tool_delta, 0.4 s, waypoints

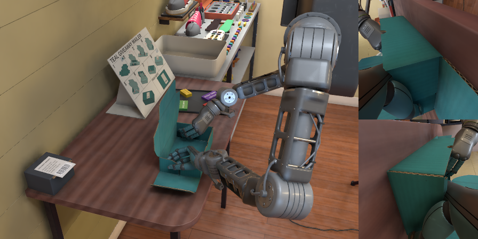R 11 874 1269, -74 62 28, -28 10 -96, 16, tips 15 25 124, 21 57 125, 3 56 126, -13 54 122. L -38 864 1055, -88 45 12, -16 -5 -99, 0, tips 11 -40 124, 19 -52 125, 4 -53 124, -13 -52 122. Base. Camera 1741, -1 54 84, 100 2 0

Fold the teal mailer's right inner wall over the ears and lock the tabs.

R497497497497493500499t500505500i500503500m500504500r500505500 L504501501500499500500t504477490i501513495m501505497r501506497 B500500500
